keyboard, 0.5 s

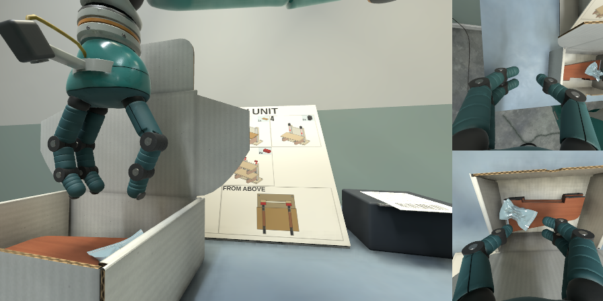R -128 34 202, 0 100 -1, -97 0 23, 48, tips 0 -34 146, 12 32 146, -12 32 146. L -413 -26 269, 26 93 26, 95 -19 -25, 28, tips 0 23 146, 12 -22 147, -12 -22 147. Base. Camera 152, 0 -1 100, 100 0 0

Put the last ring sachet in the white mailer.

R> d1 r3 x1 L> x1
